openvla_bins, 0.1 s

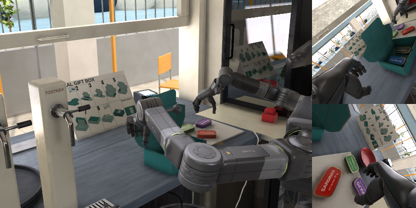R 252 34 1854, 12 86 50, -93 -7 35, 71, tips 15 4 124, 22 90 125, 4 90 125, -13 91 121, -28 92 108. L -50 124 1324, -7 84 53, 32 52 -79, 41, tips 15 -18 124, 21 -75 125, 4 -75 125, -13 -75 122, -28 -78 109. Base. Camera 729, -2 -95 -31

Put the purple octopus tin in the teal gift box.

129 130 144 129 144 133 190 128 128 128 128 128 128 128 128 128 128 128 128 128 128 128 128 128 128 128 128 128 109 128 128 128 128 128 128 128 128 128 128 128 128 128 128 128 128 128 128
